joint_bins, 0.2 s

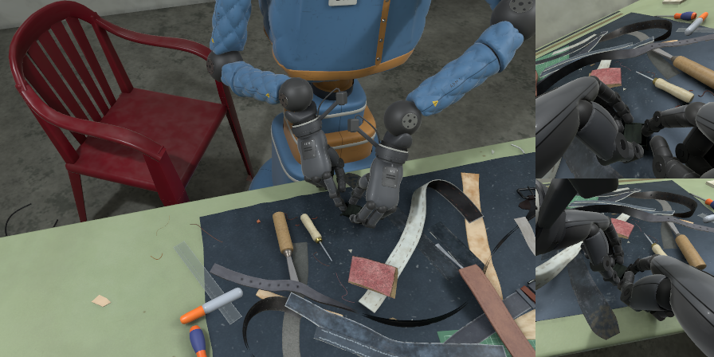R joints 2 15 -18 121 10 -73 65, 448 -134 22, 9 58 -81, 88 -43 -21, 0, tips 35 77 94, 30 111 120, 6 40 65, -13 38 59. L joints 79 0 -110 71 43 -40 94, 536 -130 15, -12 -32 -94, -98 21 5, 26, tips 18 -9 123, 24 -54 121, 6 -48 116, -14 -42 56. Torso joints 332. Camera 1083 -438 813, -65 14 -75, 23 97 -2

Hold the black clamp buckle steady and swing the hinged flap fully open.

131 135 128 128 139 126 120 0 128 128 128 128 128 128 128 128 128 128 128 128 128 128 128 128 128 128 128 29 129 129 128 128 128 128 128 129 127 128 128 128 128
